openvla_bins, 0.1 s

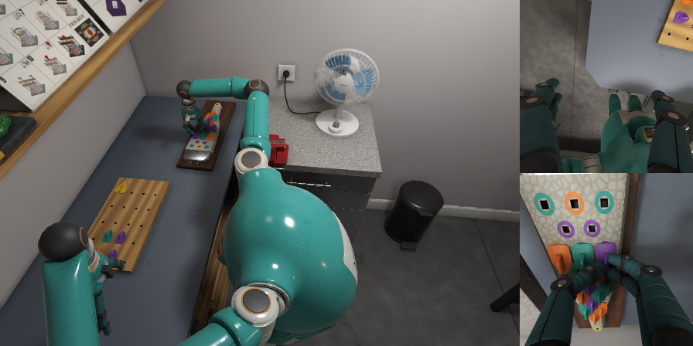R -292 -193 1464, 2 60 80, -99 -9 10, 1, tips 0 -9 145, 12 9 147, -12 8 146. L -341 281 732, 2 69 73, -2 -73 69, 126, tips 0 75 145, 12 -74 147, -12 -74 147. Base. Camera 1002, -2 -69 -73

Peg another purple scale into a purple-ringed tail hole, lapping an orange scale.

128 128 128 128 128 128 0 128 126 129 128 130 129 128 129 129 128 128 128 128 128 128 255 128 128 128 128 128 128 128 128 128 128 128 128
